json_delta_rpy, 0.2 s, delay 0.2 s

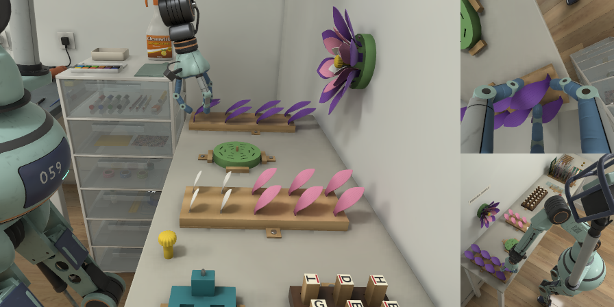R 292 350 65, 21 3 -98, -60 79 -11, 50, tips 0 -33 147, 28 16 146, -29 17 146. Base. Camera 481 -534 365, -10 89 -44, 99 13 3

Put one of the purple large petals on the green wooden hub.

{"arm": {"position": {"x": 3.1, "y": -8.8, "z": 12.4}, "rotation": {"roll": 0.1, "pitch": 0.0, "yaw": -7.4}, "grip": 0.34}}
